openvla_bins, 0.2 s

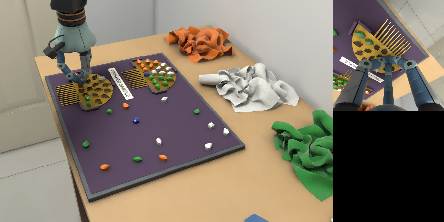R -216 -85 867, -4 77 63, -61 -52 60, 2, tips 0 -9 147, 7 4 147, -8 4 147. Base. Camera 1335, 3 -77 -63

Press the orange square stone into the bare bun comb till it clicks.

128 130 130 128 128 128 7 128 128 128 128 128 128 128 128 128 128 128 128
